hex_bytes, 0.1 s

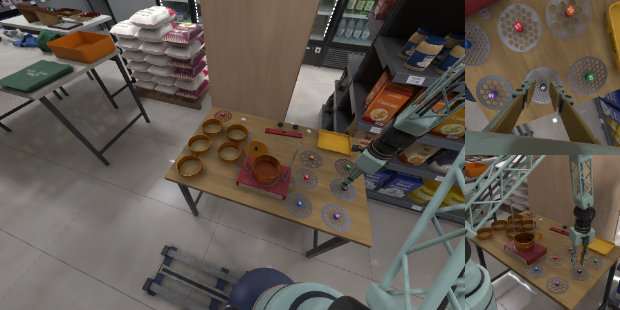R 583 778 441, -1 100 1, 76 0 65, 40. Base. Camera 854, 0 79 62, 100 0 0

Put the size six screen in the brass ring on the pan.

7D6811838800800800C55800800800
